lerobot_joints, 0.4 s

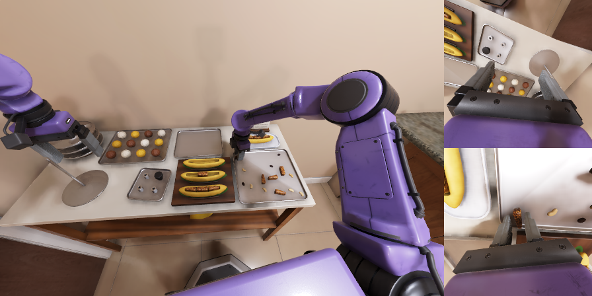R joints 127 15 23 89 -22 -57 -51, 555 -197 31, 0 0 -100, -100 -9 0, 29. L joints 168 16 0 98 7 -84 27, 480 320 265, 0 0 -100, 0 100 0, 94. Torso joints 677. Base. Camera 127 -17 591, 65 -15 -74, -22 -98 0
{"right_j1.pos": 127.2, "right_j2.pos": 15.4, "right_j3.pos": 22.8, "right_j4.pos": 88.6, "right_j5.pos": -22.1, "right_j6.pos": -56.7, "right_j7.pos": -51.2, "right_grip.pos": 31, "left_j1.pos": 168.4, "left_j2.pos": 16.5, "left_j3.pos": 0.5, "left_j4.pos": 98.4, "left_j5.pos": 6.9, "left_j6.pos": -83.6, "left_j7.pos": 27.1, "left_grip.pos": 100, "t1.pos": 677.0, "forward.pos": 0.0, "left.pos": 0.0, "turn_left.pos": 0.0}

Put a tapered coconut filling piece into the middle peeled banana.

{"right_j1.pos": 127.2, "right_j2.pos": 15.4, "right_j3.pos": 22.8, "right_j4.pos": 88.6, "right_j5.pos": -22.1, "right_j6.pos": -56.7, "right_j7.pos": -51.2, "right_grip.pos": 13, "left_j1.pos": 168.4, "left_j2.pos": 16.5, "left_j3.pos": 0.5, "left_j4.pos": 98.4, "left_j5.pos": 6.9, "left_j6.pos": -83.6, "left_j7.pos": 27.1, "left_grip.pos": 100, "t1.pos": 677.0, "forward.pos": -0.1, "left.pos": 0.0, "turn_left.pos": 0.0}
